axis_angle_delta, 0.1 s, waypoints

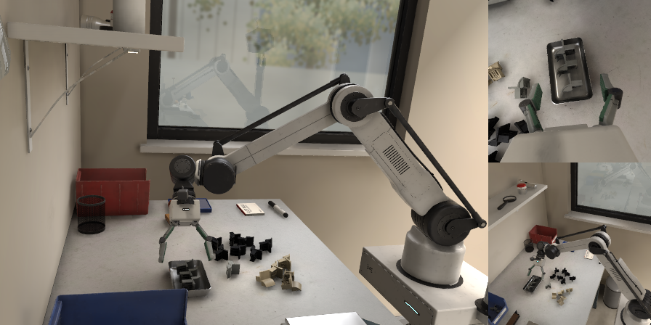R 780 -9 41, 1 64 -76, 100 -1 0, 110. Camera 949 1014 583, -27 -93 -25, -96 26 8

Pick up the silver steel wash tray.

position: 0.0 0.3 -2.0; rotation: -0.77 0.61 -0.18 0.1; gripper: 11.0
